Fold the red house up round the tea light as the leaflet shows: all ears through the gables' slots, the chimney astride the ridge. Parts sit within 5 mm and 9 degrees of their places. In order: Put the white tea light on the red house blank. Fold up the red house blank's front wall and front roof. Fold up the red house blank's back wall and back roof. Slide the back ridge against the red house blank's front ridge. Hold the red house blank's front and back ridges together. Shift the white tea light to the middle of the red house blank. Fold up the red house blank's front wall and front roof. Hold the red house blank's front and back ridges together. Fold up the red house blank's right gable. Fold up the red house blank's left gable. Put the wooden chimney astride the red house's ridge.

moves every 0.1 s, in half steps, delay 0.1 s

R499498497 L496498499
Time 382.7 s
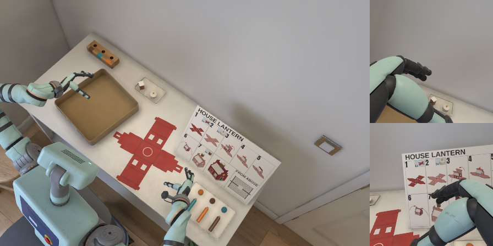C564 R507823346455563563582501558081t513490603i518589604m503590605e489800233 L418792427585553499500497400081t513510603i518411604m503411605e313797411

Lm500501500
R498496499 Li498500500m500516499
Li496500500m500537488
Li496500500m501547468
Li497500500m502535463
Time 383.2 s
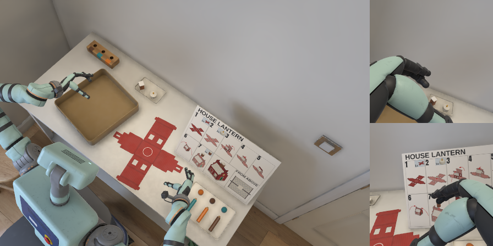C564 R507823346455563563582501558081t513490603i518589604m503590605e489800233 L418792427585553499500497400073t513510603i515411604m503438599e313798411

hold
hold
Lm500501494
Lm500500496
R497488497e500492500 L497488497m500500497e496484488
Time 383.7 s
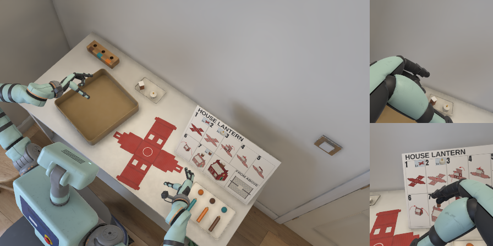C564 R507823346455563563582501558081t513490603i518589604m503590605e489800233 L418792427585553499500497400061t513511603i513411604m505464565e313798411

R496470494501500498500e496472499 L494470494501500498500e486452466
R494454492e499456497 L492454491503500499500e479420444
R494448492503500499500e504450499 L492446491e481402432
R497452497e510454501 L495450496e488400430
R502462501e513460504 L501462504e496406437
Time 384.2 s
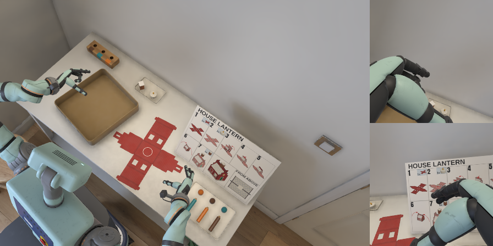C564 R506813345456563564582499558081t513490603i518589604m503590605e488792232 L417782425585552499500498400061t513511603i513411604m505464563e309782400

R505478504497500501500e515466505 L506478508e502414450
R505494504497500501500e513482506 L506496508497500501500e508442463
Re505496504 Le506476481
hold
hold
